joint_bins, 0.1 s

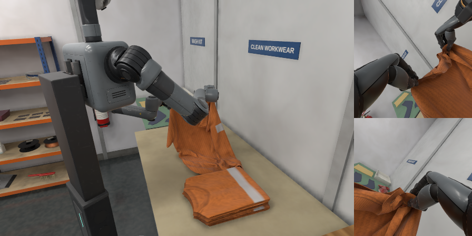R joints 35 27 -43 79 49 -9 -6, 722 -6 374, 51 44 -74, 55 50 68, 2, tips 15 33 125, 24 50 125, 6 52 126, -13 48 121. L joints 13 31 -61 105 -57 -83 96, 528 102 368, 67 23 -71, -66 -24 -71, 0, tips 17 -38 124, 24 -50 125, 6 -48 125, -13 -47 121. Torso joints 942. Base. Camera -320 -872 791, 61 69 -38, 73 -68 -6

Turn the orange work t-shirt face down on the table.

137 121 120 111 134 136 125 0 128 128 128 128 128 128 128 128 128 128 128 128 127 130 131 122 131 134 133 0 128 128 128 128 128 128 128 128 128 128 128 128 128 128 128 128
